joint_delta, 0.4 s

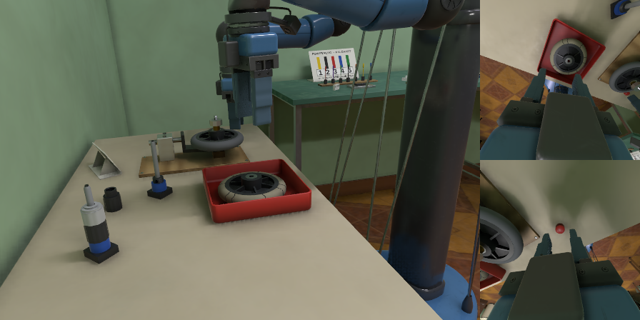R joints 1 -9 101 0 -92 34, 377 -218 55, 0 0 -100, -57 -82 0, 38. L joints -12 13 96 0 -108 12, 500 129 165, 0 0 -100, 0 -100 0, 54. Torso joints 785. Base. Camera 754 642 298, -38 -86 -35, -90 42 -6

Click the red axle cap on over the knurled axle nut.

R498499491499510503500 B500500500
